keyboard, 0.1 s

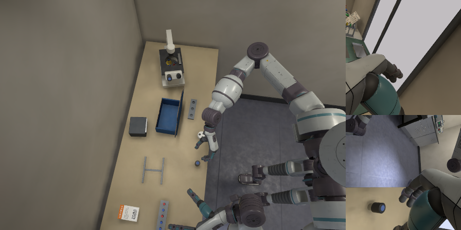R 146 1354 316, -55 78 -30, 55 7 -83, 54, tips 21 21 153, 34 95 155, 9 95 154. L 19 940 -4, -77 47 44, 49 -1 87, 119, tips 21 14 152, 30 -130 154, 6 -130 154. Base. Camera 1518, -2 92 38, 100 2 0

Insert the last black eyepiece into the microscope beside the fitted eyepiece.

R> d1 f13 s6 k1 q1
